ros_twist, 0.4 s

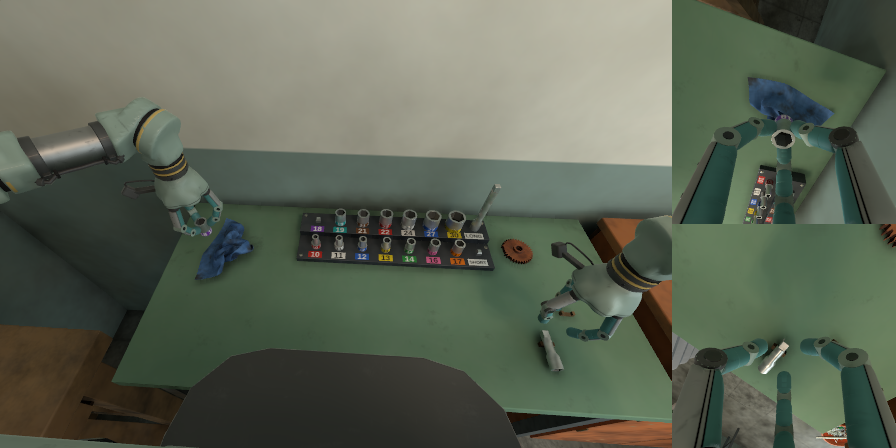R 362 -415 72, -5 15 -99, 12 -98 -16, 43, tips 0 -30 147, 26 15 147, -26 15 146. L 512 329 127, 0 0 -100, 68 73 0, 19, tips 0 17 145, 15 -9 146, -16 -9 145. Base. Camera 104 5 645, 63 4 -77, 6 -100 0

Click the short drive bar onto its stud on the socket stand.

right_twist: {linear: {x: -0.032, y: -0.012, z: -0.026}, angular: {x: 0.08, y: 0.04, z: -0.15}}
right_gripper: {position: 0.044}
right_thumb: {thumb_x: 0.000, thumb_y: 0.000, thumb_z: 0.000}
right_index: {index_x: 0.000, index_y: 0.000, index_z: 0.000}
right_middle: {middle_x: 0.000, middle_y: 0.000, middle_z: 0.000}
left_twist: {linear: {x: 0.000, y: -0.001, z: 0.000}, angular: {x: 0.00, y: 0.00, z: 0.00}}
left_gripper: {position: 0.004}
left_thumb: {thumb_x: 0.000, thumb_y: 0.000, thumb_z: 0.000}
left_index: {index_x: 0.000, index_y: -0.002, index_z: 0.002}
left_middle: {middle_x: 0.000, middle_y: 0.000, middle_z: 0.000}
cmd_vel: {linear: {x: 0.000, y: 0.000}, angular: {z: 0.000}}
